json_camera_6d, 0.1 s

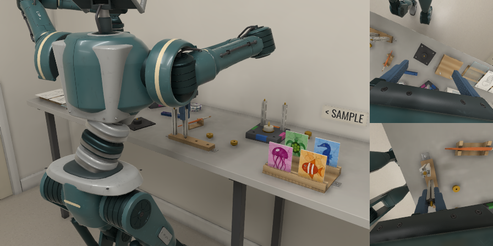R 0 -27 1359, 2 93 36, 63 -29 72, 15. L -272 -249 1452, 1 93 35, -87 -17 47, 110. Base. Camera 562, -1 -94 -35
{"right": {"position": [0.000, -0.027, 1.359], "rotation": [-0.777, -0.207, 0.594, 0.629, -0.292, 0.721], "gripper": 0.015}, "left": {"position": [-0.272, -0.249, 1.452], "rotation": [-0.499, 0.314, -0.808, -0.867, -0.165, 0.471], "gripper": 0.110}, "base": [0.000, 0.000, 0.000]}

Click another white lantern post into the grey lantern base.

{"right": {"position": [0.006, -0.056, 1.348], "rotation": [-0.778, -0.207, 0.594, 0.628, -0.293, 0.721], "gripper": 0.007}, "left": {"position": [-0.272, -0.249, 1.452], "rotation": [-0.499, 0.314, -0.808, -0.867, -0.165, 0.471], "gripper": 0.110}, "base": [0.000, 0.000, 0.000]}
